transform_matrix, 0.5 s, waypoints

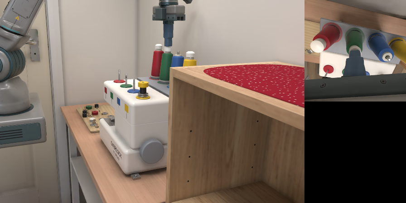R 580 -156 1065, 2 -1 -100, 30 -95 2, 0. Camera 114 -1116 1160, 38 88 -27, 92 -39 2
matrix: 0.953 0.303 0.021 0.580 0.303 -0.953 -0.009 -0.156 0.017 0.015 -1.000 1.065; gripper: 0.000

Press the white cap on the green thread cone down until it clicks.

matrix: 0.953 0.303 0.003 0.580 0.303 -0.953 -0.003 -0.156 0.002 0.003 -1.000 1.067; gripper: 0.036
